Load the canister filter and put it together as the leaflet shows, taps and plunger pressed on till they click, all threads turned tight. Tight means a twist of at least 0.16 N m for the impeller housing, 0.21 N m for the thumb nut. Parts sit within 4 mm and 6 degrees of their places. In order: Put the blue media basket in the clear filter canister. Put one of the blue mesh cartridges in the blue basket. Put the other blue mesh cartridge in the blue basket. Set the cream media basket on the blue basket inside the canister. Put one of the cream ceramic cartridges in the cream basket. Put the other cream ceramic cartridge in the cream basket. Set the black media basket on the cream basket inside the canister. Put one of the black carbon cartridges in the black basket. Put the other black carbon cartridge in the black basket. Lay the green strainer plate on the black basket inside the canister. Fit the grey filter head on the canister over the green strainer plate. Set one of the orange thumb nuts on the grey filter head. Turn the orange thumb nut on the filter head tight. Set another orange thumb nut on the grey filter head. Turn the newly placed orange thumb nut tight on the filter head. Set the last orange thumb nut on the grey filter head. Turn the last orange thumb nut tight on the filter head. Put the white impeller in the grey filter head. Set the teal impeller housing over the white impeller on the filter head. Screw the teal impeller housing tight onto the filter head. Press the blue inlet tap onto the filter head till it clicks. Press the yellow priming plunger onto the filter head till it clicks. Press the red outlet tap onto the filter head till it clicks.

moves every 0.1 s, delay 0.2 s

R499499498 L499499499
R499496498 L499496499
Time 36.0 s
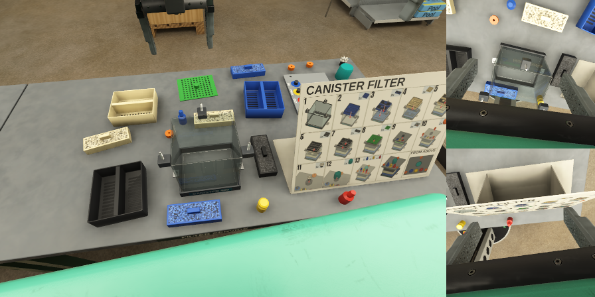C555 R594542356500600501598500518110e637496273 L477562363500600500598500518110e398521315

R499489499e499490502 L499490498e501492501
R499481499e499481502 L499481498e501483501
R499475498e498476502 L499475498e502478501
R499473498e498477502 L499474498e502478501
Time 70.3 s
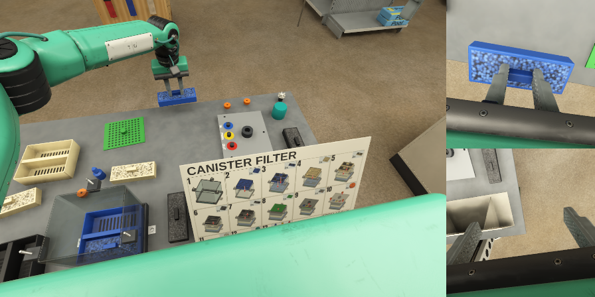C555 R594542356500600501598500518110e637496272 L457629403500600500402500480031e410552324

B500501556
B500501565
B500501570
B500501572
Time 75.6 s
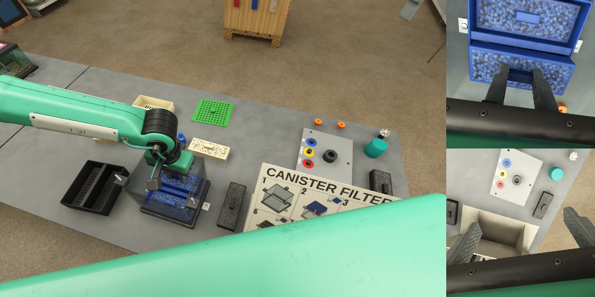C555 R594542356500600501598500518110e637496273 L465637322498600500405498531031e381544312

L499493499
L500495498
hold
hold
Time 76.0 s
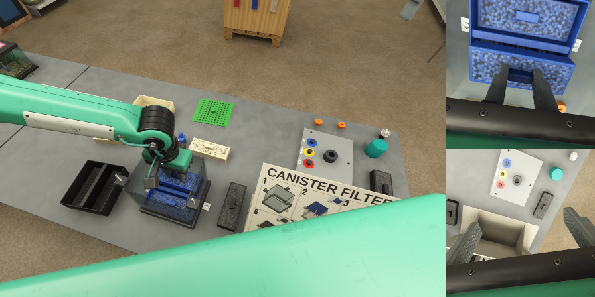C555 R594542356500600501598500518110e637496273 L465635321500600500405501531031e380544310

L500504499
L501509499
hold
L501501499e503497502
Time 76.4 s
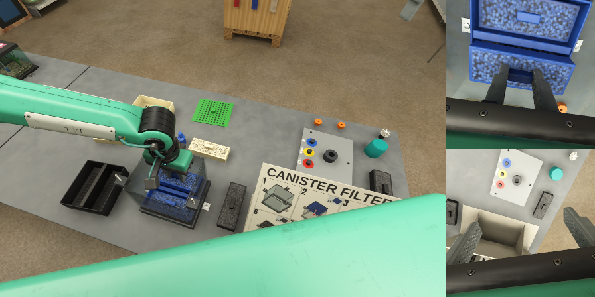C555 R594542356500600501598500518110e637496273 L466636321500600500405500531031e380544311

L500499499e502497501
hold
L499502499
L499512499
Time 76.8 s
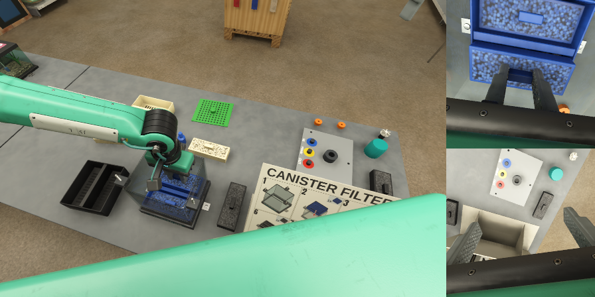C555 R594542356500600501598500518110e637496273 L466637321500600500405500531031e381544312

L499522499
L499522499
L499517499
L499509498
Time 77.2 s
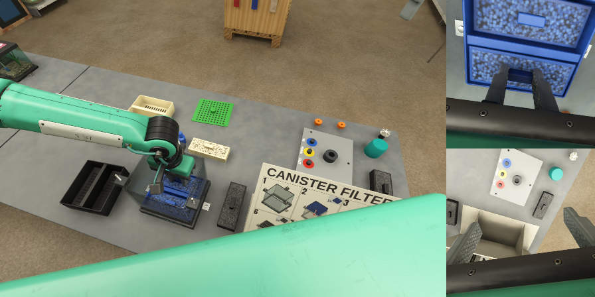C555 R594542356500600501598500518110e637496273 L466644321500600500405500531031e382548312

hold
hold
L499501499
L499499499500500500500
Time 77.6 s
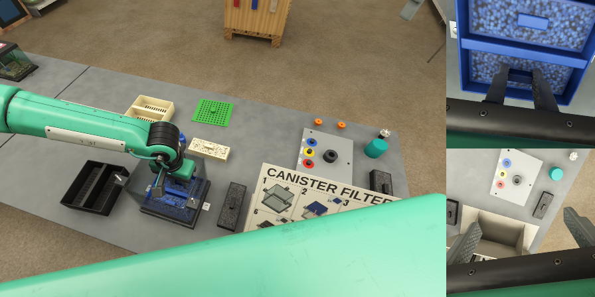C555 R594542356500600501598500518110e637496273 L466647321501600499405501531031e382551312

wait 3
L500499499500500500511
hold
hold
L499500499
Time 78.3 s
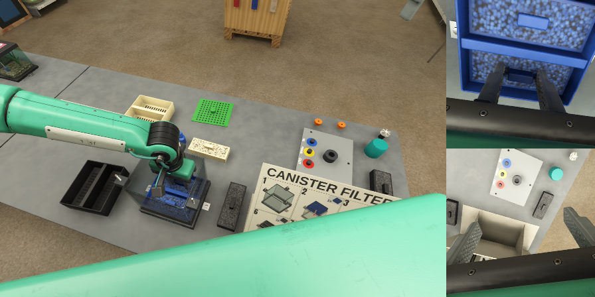C555 R594542356500600501598500518110e637496273 L466647321501600499405501531042e382551312

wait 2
L499484499501500501500
L499467499
L499451499
L499443498e494464491
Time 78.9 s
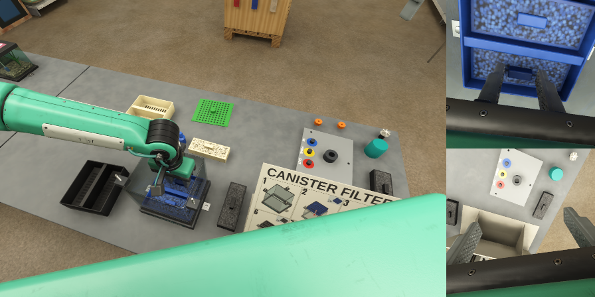C555 R594542356500600501598500518110e637496273 L466642321500600500405500531042e382550312

L500439499e495461490
L499441500e494465488
L496451505500504500500
L493464514499509500500
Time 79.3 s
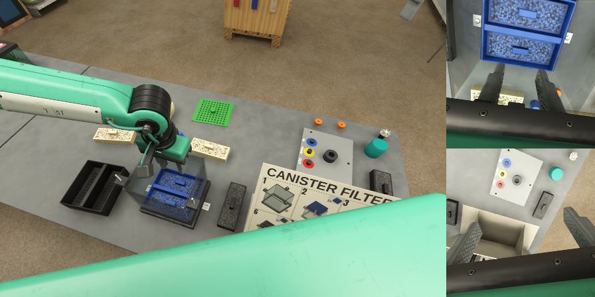C555 R594542356500600501598500518110e637496273 L466618321500600501405500531042e379536309

L486480531499519500500
L479493546500528500500
L475503553500532500500
L474509554500533500500e499514503
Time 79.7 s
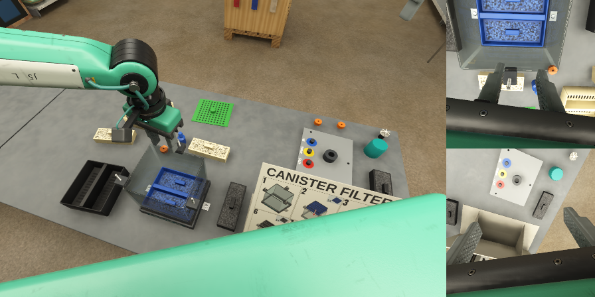C555 R594542356500600501598500518110e637496273 L462605331500600500413500550042e375528304

L475513554500533500500e503514506
L476516553501533500500
L476518553501533500500
L475521553501533500500
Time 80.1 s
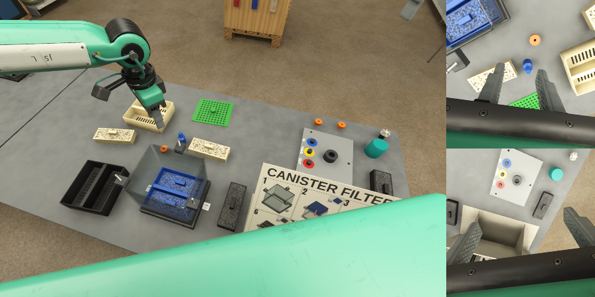C555 R595542356500600501598500518110e637496273 L452609355500600499446501584042e375534305

L476523552501532500500
L476525551501531500500
L477528550501531499500
L479529546501528499500
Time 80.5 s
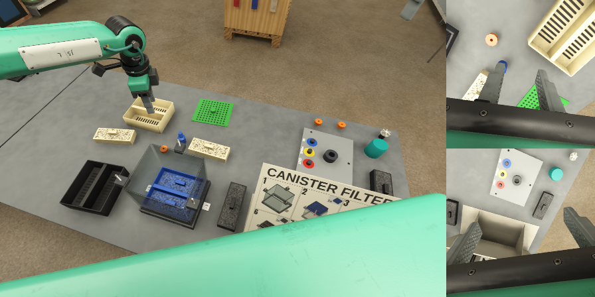C555 R595542356500600501598500518110e637496273 L442618378500600499491500600042e379543309

L485528535501521500500
L491524521501514501500
L495515509501507501500
L498505502
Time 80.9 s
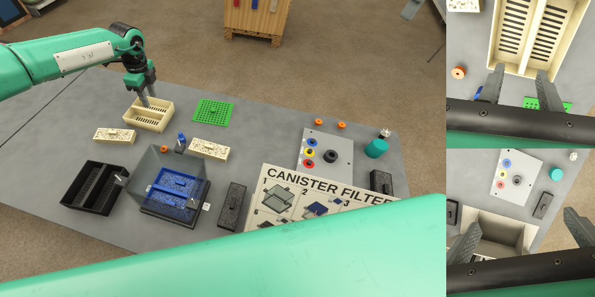C555 R595542356500600501598500518110e637496272 L434630395501600499527501596042e387553315

hold
hold
L491508502501501500494
L483517505
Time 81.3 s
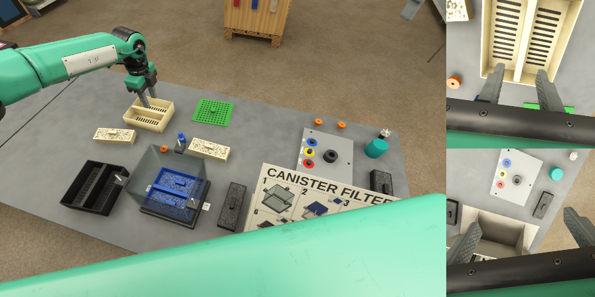C555 R595542356500600501598500518110e637496272 L434632397500600500530500595042e390556317

L484524504
L490526502
L496525500
L498521499e508511503
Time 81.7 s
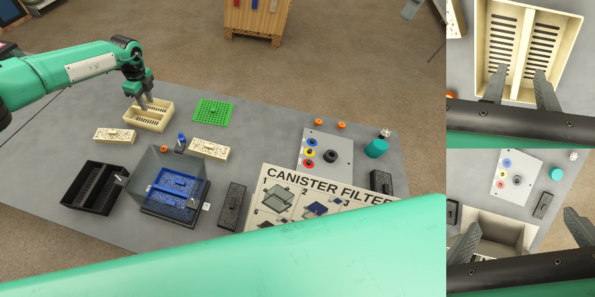C555 R595542356500600501598500518110e637496272 L429640399500600500531500595036e390560316

L499511498500500500500
hold
L500499499
hold
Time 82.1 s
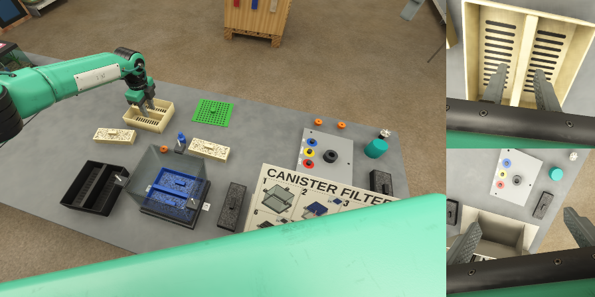C555 R595542356500600501598500518110e637496272 L428648399500600500531500595036e392564317

L500499499500500500464
hold
hold
hold
hold
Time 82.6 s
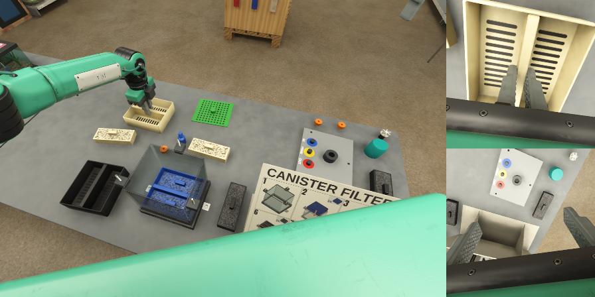C555 R595542356500600501598500518110e637496272 L428648399500600500531500595011e392564317

hold
L501483497
L506467495
L519455490
L531454482
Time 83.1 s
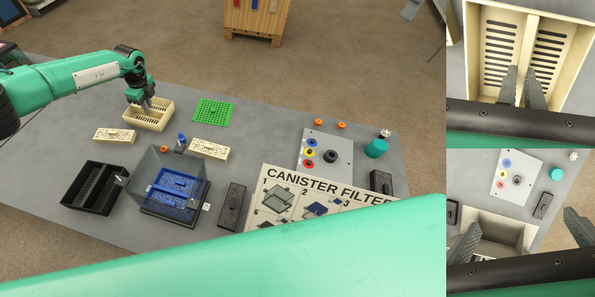C555 R595542356500600501598500518110e637496272 L428644398500600500531500595011e391563317

L538455476
L541459472
L542462468
L540464465e502476499
